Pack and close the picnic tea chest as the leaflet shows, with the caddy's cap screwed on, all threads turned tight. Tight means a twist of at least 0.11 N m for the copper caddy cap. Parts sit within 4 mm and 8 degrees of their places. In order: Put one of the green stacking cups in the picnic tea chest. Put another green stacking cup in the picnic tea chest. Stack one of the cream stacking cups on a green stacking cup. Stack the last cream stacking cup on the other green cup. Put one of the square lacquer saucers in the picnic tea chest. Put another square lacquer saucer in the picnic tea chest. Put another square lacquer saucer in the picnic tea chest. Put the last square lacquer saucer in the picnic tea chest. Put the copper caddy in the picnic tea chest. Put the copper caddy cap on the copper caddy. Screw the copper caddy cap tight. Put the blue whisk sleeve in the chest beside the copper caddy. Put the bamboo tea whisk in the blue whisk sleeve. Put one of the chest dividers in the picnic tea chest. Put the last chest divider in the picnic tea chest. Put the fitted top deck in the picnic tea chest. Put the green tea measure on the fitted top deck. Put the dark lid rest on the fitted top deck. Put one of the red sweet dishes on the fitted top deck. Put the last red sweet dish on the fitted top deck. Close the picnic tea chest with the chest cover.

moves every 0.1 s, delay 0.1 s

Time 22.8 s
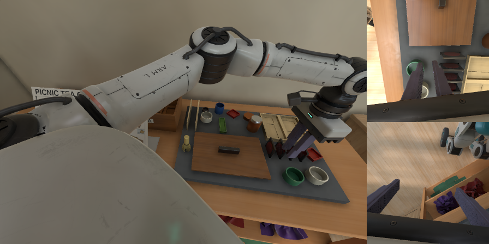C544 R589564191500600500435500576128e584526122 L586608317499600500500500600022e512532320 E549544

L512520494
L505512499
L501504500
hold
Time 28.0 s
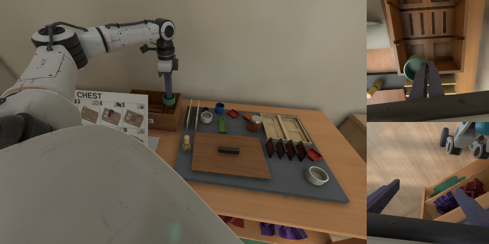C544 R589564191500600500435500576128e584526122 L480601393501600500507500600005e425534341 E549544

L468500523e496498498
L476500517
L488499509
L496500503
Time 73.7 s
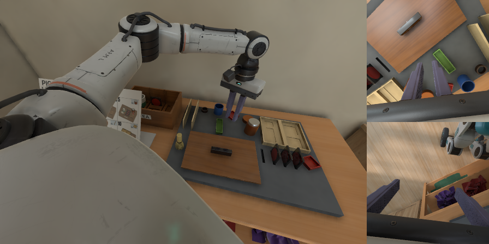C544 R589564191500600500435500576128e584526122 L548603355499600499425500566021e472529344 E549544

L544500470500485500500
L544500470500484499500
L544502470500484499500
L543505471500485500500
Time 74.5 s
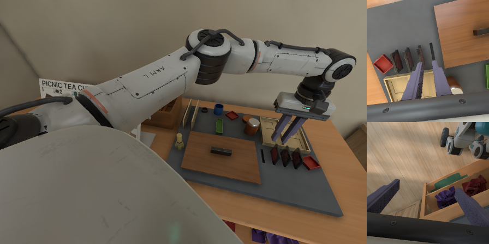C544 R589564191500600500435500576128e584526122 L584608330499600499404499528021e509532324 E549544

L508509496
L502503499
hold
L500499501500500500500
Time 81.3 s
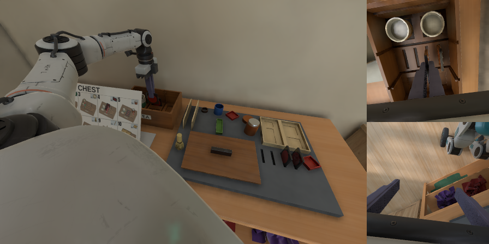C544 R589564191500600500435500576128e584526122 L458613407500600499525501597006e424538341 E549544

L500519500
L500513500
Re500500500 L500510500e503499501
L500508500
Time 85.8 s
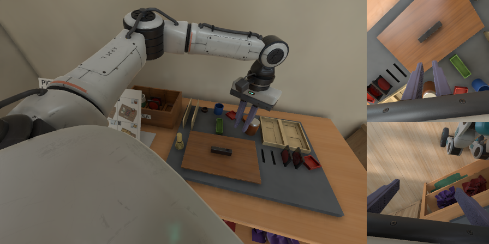C544 R589564191500600500435500576128e584526122 L553602340499600499426500567021e476527343 E549544

L545497469500485500500e544497479
L543496470500486499500e543498477
L540497471500487499500
L533496477500489499500
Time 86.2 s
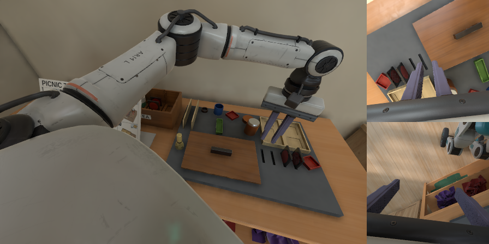C544 R589564191500600500435500576128e584526122 L572601326500600499413500549021e495526334 E549544

L525497483500492499500
L514499491500496499500
L504500497
L500500500500500500500
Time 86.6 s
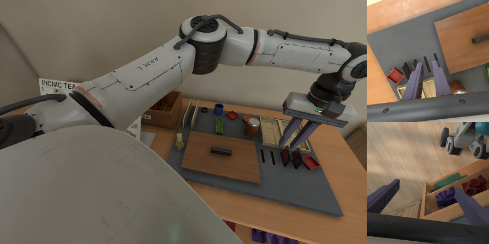C544 R589564191500600500435500576128e584526122 L581600320500600499408500540021e506527326 E549544

hold
hold
hold
B500500495
B500500486
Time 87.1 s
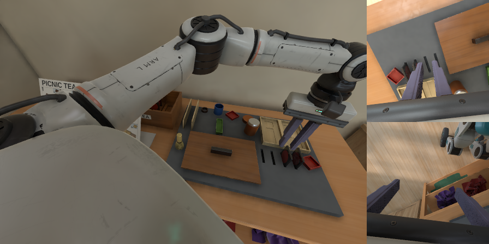C544 R589564191500600500435500576128e584526122 L581600320500600499408500540021e506527326 E549544

B500500476
R500500499 B500500467
R500500499 L501500500 B500500458
B500500450
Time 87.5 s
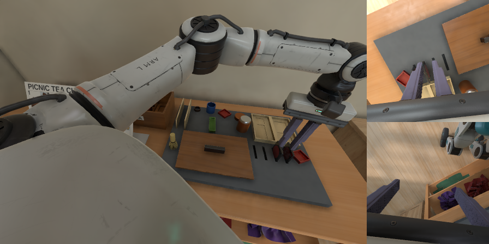C544 R589564190500600500435500576128e584526121 L581600320500600499408500540021e506527326 E549544

L501500499 B500500442
R500500499 B500500436
L500500499 B500500431
B500500426
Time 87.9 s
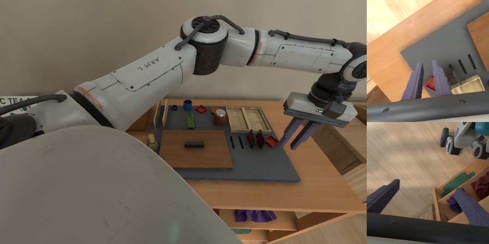C544 R589564190500600500435500576128e584527121 L581600320500600499408500540021e507527325 E549544

B500500423
B500500421
B500500421
B500500422
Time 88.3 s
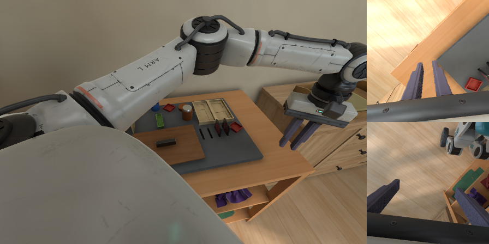C544 R589564190500600500435500576128e584527121 L581600320500600499408500540021e507527325 E549544

B500500423
B500500426
B500500430
B500500436
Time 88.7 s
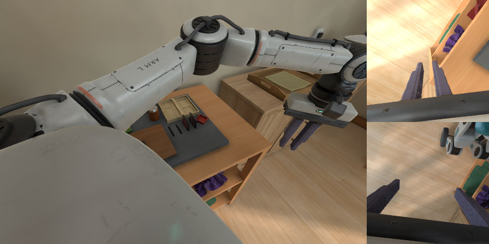C544 R589564190500600500435500576128e584527122 L581600320500600499408500540021e507527325 E549544

B500500442
B500500450
B500500458
B500500466
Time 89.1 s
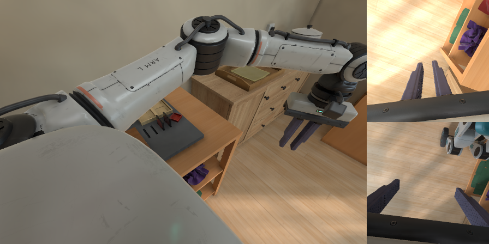C544 R589564190500600501435500576128e584527122 L581600320500600499408500540021e507527325 E549544

R500500501 B500500475
L499500501 B500500486
R500500501 B501500495
B510500500
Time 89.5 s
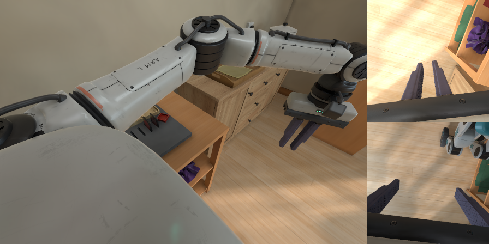C544 R589564191500600500435500576128e584527122 L581600320500600500408500540021e506527325 E549544

B524500501
B539500500
B550500500
B554500500
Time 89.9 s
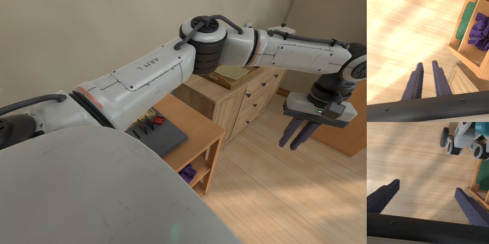C543 R589564191500600500435500576128e584526122 L581600320500600500408500540021e507527326 E549544

B552500501
B544500501
B532500500
B516500500
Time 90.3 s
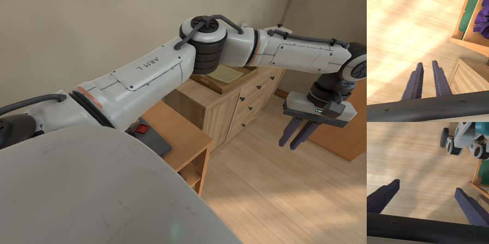C544 R589564190500600500435500576128e583526121 L581601320500600499408500540021e506527325 E549544

B503500502
L498498499 B498500509
B498500517
B500500526
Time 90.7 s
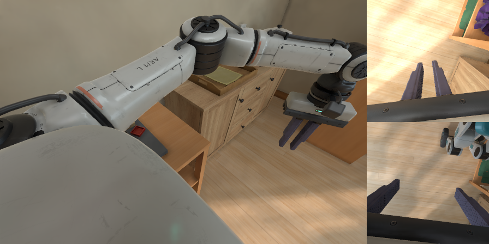C543 R589564191500600500435500576128e584526122 L581600320500600499409500540021e507527326 E549544

B501500534
R500500501 L499500501 B501500542
B500500550
B500500556
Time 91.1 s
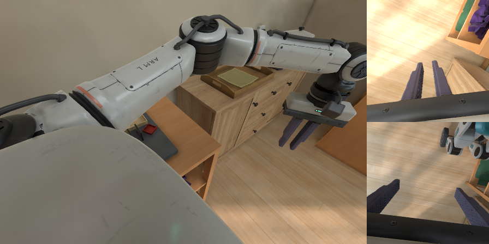C544 R589564191500600500435500576128e584526122 L581600320500600499408500540021e506527326 E549544

B500500562
B500500567
R500500501 B500500572
L499500501500499500500 B500500575
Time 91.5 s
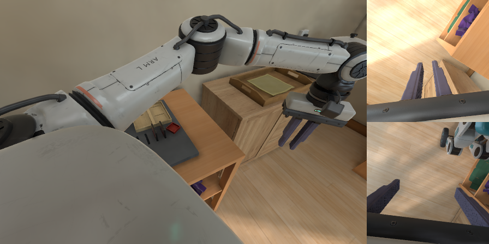C544 R589564191500600500435500576128e584526122 L581600320500600499408500540021e506527326 E549544

B500500578
B500500579
B500500580
B500500580
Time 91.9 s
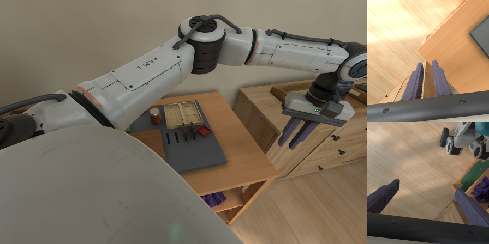C544 R589564191500600500435500576128e584525122 L581600321500600499408500539021e506527326 E549544

B500500580
B500500578
B500500574
B500500570
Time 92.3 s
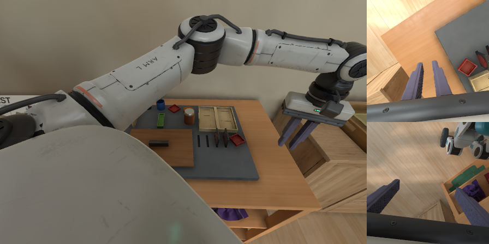C544 R589564191500600500435500576128e584525122 L581600321500600499408501539021e506527326 E549544

B500500566
B500500560
L500500499 B500500554
B500500547
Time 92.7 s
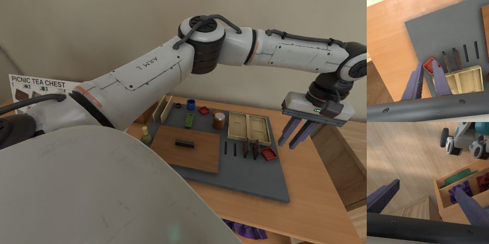C544 R589564191500600500435500576128e584525122 L581600320500600499408501539021e506527326 E549544

R500500499 B500500540
B500500532
L501500500 B500500524
B500500516
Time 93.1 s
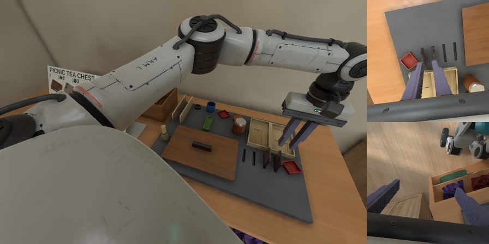C544 R589564191500600500435500576128e584526122 L581600320500600499408501540021e506527326 E549544

R500500499 L501500499500501500500 B500500507
hold
hold
hold
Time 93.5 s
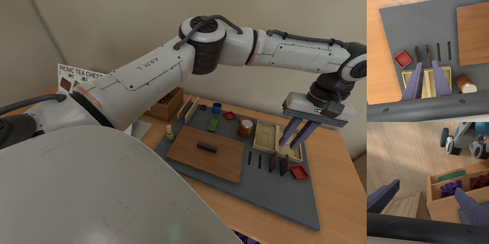C544 R589564191500600500435500576128e584526122 L581600320500600499409501540021e506527326 E549544

hold
L500510500
L499520501
L499529501
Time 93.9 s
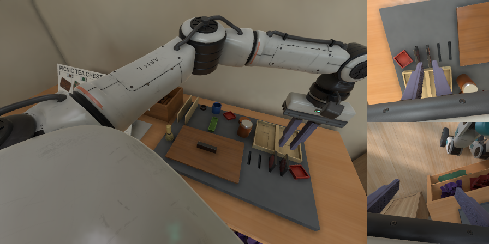C544 R589564191500600500435500576128e584526122 L581602320500600499408501540021e506528326 E549544

L500533502501501500500
L500533501
L500529500
L500523500e501509499
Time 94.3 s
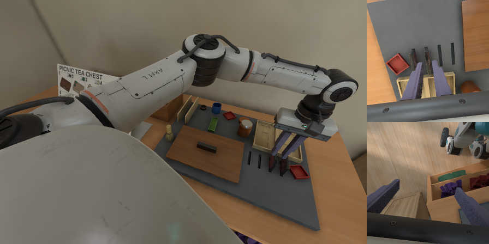C544 R589564191500600500435500576128e584526122 L581616321500600500409500541021e507536326 E549544

L500516500
L500507499
L500502500
L500500500
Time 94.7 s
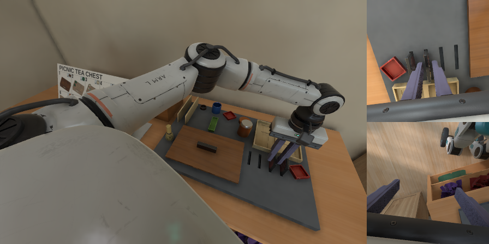C544 R589564191500600500435500576128e584526122 L581623320500600500409500541021e508539326 E549544

L500500500500500500479
hold
hold
hold
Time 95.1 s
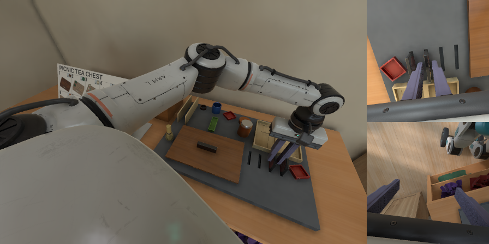C544 R589564191500600500435500576128e584526122 L581623321500600500409500541009e508539326 E549544

hold
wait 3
L500490500
L500479500
L500467500
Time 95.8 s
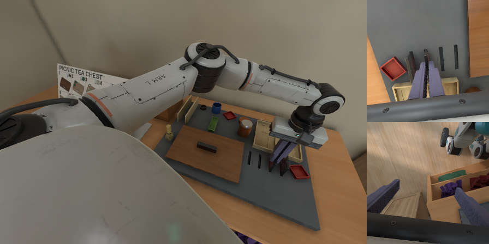C544 R589564191500600500435500576128e584526121 L581621321500600500409500541006e507538326 E549544

L499460501500499500500
L493455506500497500500e492474504
L484457511499495500500
L473466519499491500500
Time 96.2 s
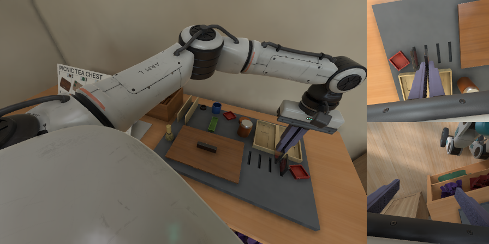C544 R589564191500600500435500576128e584526122 L579605322500600500408500539006e505529327 E549544

L464478527500487501500
L460487531500485501500e461488520
L458493531500485501500
L457497531499485501500
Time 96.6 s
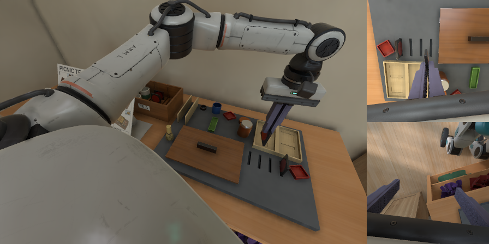C544 R589564191500600500435500576128e584526121 L565594332501600500402501522006e490522336 E549544

L457500532500485501500
L457500532500485501500
L458500532500485500500e460500509
L458500532500485500500e460499506
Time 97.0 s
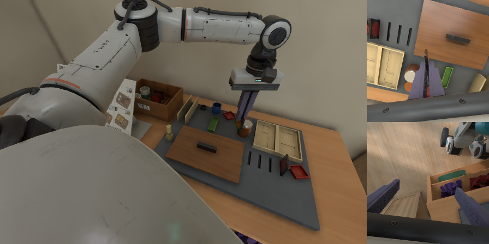C544 R589564191500600500435500576128e584526121 L546593346500600500400500499006e471522343 E549544

L458500531500485501500
L457500531500485501500
L457500532500485501500
L457500532500485501500
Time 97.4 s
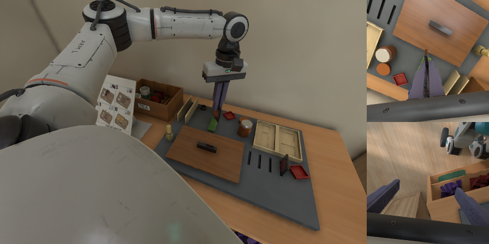C544 R589564191500600500435500576128e584526122 L528593360500600500403500476006e454523345 E549544

L458500532500485500500e470505498
L458500532500485500500e471503496
L458500532501485501500
L457500532501485501500
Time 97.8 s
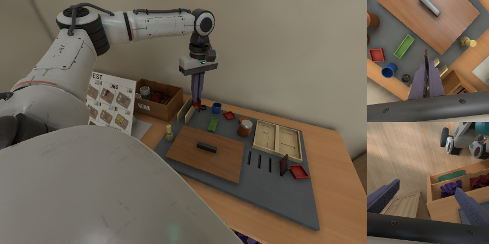C544 R589564191500600500435500576128e584526122 L509593375501600499411500454006e440526344 E549544

L458500531500485500500
L457500532500485500500
L458500532501485501500
L458500532501485501500
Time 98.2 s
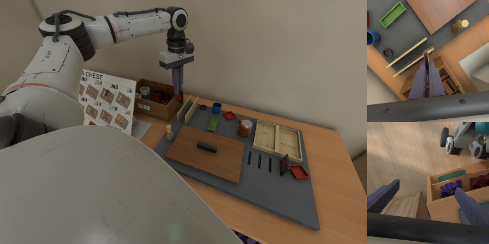C544 R589564191500600500435500576128e584526122 L490593389500600499424500435006e431529343 E549544

L457500531500485501500e494501498
L458501531500485500500e498498499
L459502532501485500500
L461504530501486501500
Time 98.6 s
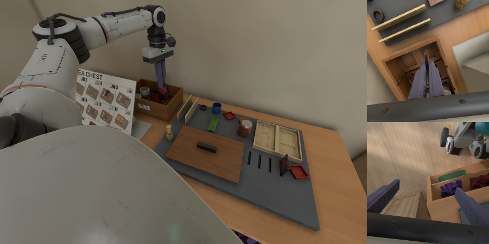C544 R589564191500600500435500576128e584526122 L471593403500600499441499419006e428530342 E549544

L466505525501488501500
L475507519501491501500
L483508514501494501500
L492505507
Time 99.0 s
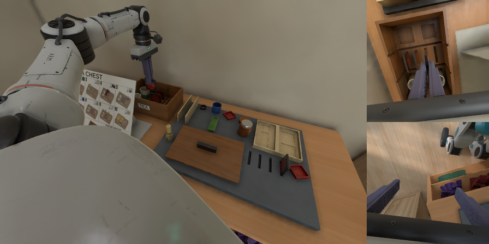C544 R589564191500600500435500576128e584526122 L456595414500600499457500410006e431531343 E549544

L498502502500499500500
L500500500
hold
hold
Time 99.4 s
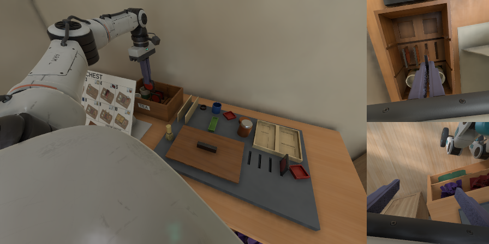C544 R589564191500600500435500576128e584526122 L454597416500600500460500408006e433532344 E549544

hold
L501508501
L501518501501501500500
L501526501
L500531501
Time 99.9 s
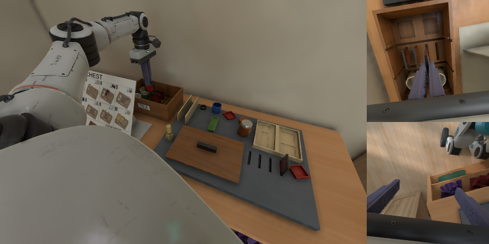C544 R589564191500600500435500576128e584526122 L454600416500600500459500409006e433533344 E549544

L500533500
L500531500
L500525500e503506501
L501519500e504502501
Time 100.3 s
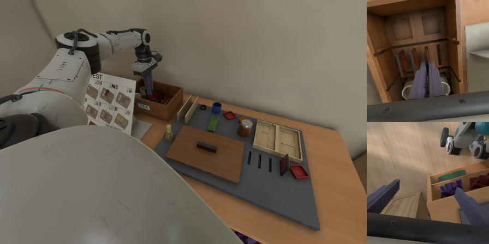C544 R589564191500600500435500576128e584526122 L454614416500600500459500409006e433538344 E549544

L500514500e503503502
L499510500e501505501
L500508500
L500508500
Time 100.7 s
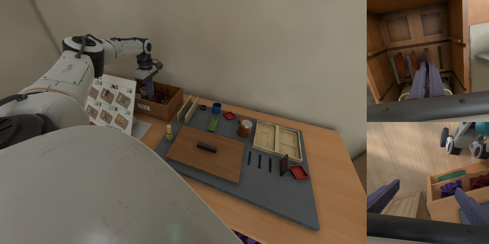C544 R589564191500600500435500576128e584526122 L454622416500600500459500409006e434540345 E549544

hold
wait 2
L500501500500500500510
L500501500500500500507
hold
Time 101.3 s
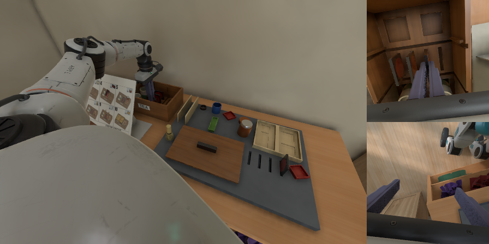C544 R589564191500600500435500576128e584526122 L454623416500600500459500409006e435541345 E549544

hold
hold
hold
hold
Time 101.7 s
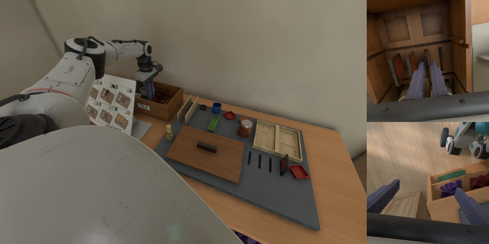C544 R589564191500600500435500576128e584526122 L454624416500600500459500409013e435541345 E549544

hold
hold
hold
hold
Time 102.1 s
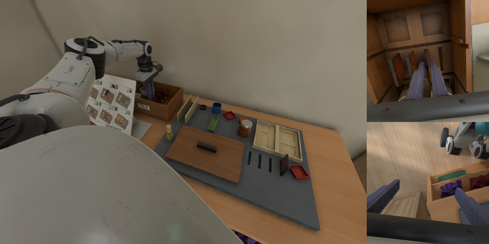C544 R589564191500600500435500576128e584526122 L454624416500600500459500409013e435541345 E549544

hold
hold
hold
hold
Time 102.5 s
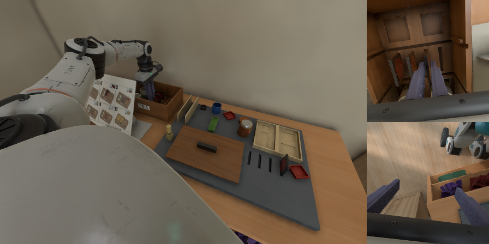C544 R589564191500600500435500576128e584526122 L454624416500600500459500409013e435541345 E549544

L500489500
L500476500
L501464500
L504460497500501500508
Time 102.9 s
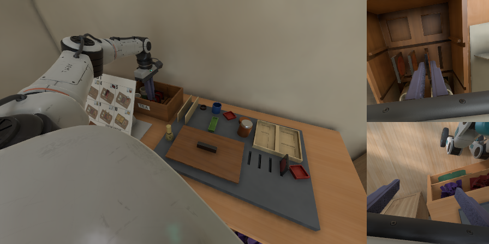C544 R589564191500600500435500576128e584526121 L454619416500600500459500409013e433539344 E549544

L519468486500506500500
L534480475500511500500
L541489470500514500500e491493497
L543495469499515500500e499492499
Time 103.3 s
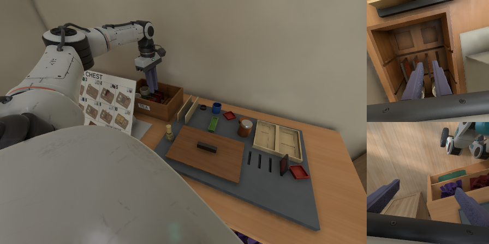C544 R589564191500600500435500576128e584526122 L462605410500600501451501413021e428535343 E549544

L544498468499514500500
L544500468499514500500
L544500468499515500500
L544500468499515500500
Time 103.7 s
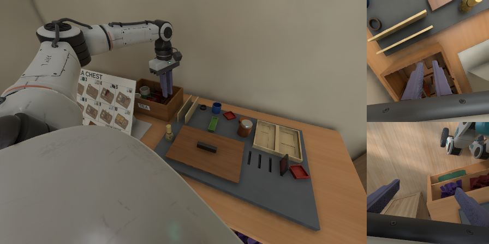C544 R589564191500600500435500576128e584526122 L481603396500600501433500426021e429532342 E549544

L544500468499514499500
L544501468499514499500e518494504
L543500468500514500500e524492505
L543499468500514500500e525493504
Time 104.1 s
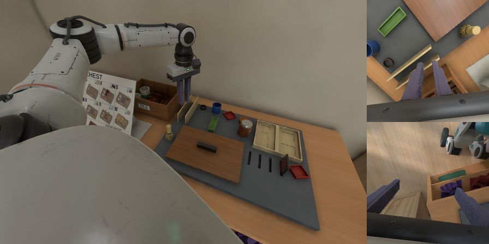C544 R589564191500600500435500576128e584526122 L501604382500600500418500443021e436531344 E549544

L544500468499515499500e529495504
L544500469499515499500e531495503
L543500469500514500500e532494501
L543500468500514500500
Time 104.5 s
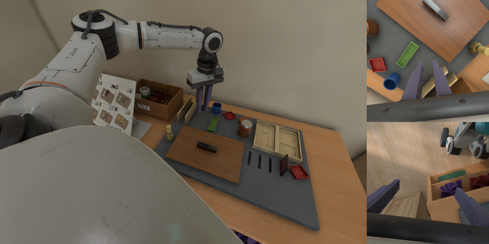C544 R589564191500600500435500576128e584526122 L520604368500600500407500462021e449528346 E549544

L544500468500514499500
L544500469499514499500
L543500469499515500500
L543500468500515500500e540498491
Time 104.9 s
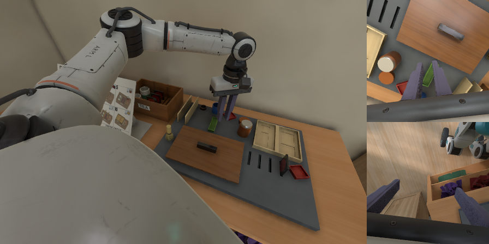C544 R589564191500600500435500576128e584526122 L539604354500600500401500483021e465527345 E549544

L543500468500514499500e541497488
L544500468500514499500e541499485
L544500469500514499500e543501482
L544500469500514499500
